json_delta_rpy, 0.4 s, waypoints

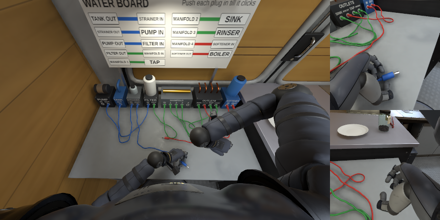R 298 -300 152, 42 -28 -86, -56 -83 0, 14, tips 18 27 107, 18 68 108, 6 43 74, -10 40 66, -21 39 60. L 233 -126 -3, -35 -35 -87, -71 70 0, 14, tips 18 -26 106, 17 -67 107, 7 -43 75, -10 -40 66, -22 -39 59. Base. Head -6 54. Camera 122 -8 703, 58 -6 -81, -11 -99 0

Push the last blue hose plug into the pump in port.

{"right": {"position": {"x": 0.4, "y": -0.3, "z": -0.6}, "thumb": {"thumb_x": 0.1, "thumb_y": -0.2, "thumb_z": 0.0}, "middle": {"middle_x": 0.0, "middle_y": 0.1, "middle_z": -0.2}, "ring": {"ring_x": 0.0, "ring_y": -0.1, "ring_z": 0.0}, "little": {"little_x": 0.7, "little_y": 0.4, "little_z": -1.1}}, "left": {"position": {"x": -0.2, "y": 0.1, "z": -1.8}, "rotation": {"roll": -0.4, "pitch": 0.1, "yaw": 0.5}, "grip": 0.06, "thumb": {"thumb_x": 0.0, "thumb_y": -4.5, "thumb_z": 0.0}, "index": {"index_x": 0.6, "index_y": 6.8, "index_z": 0.0}, "middle": {"middle_x": 0.0, "middle_y": 0.0, "middle_z": 0.1}, "ring": {"ring_x": -0.1, "ring_y": -0.4, "ring_z": -0.1}, "little": {"little_x": 0.4, "little_y": 0.1, "little_z": -0.4}}, "head": {"pan": -0.1, "tilt": 0.0}}
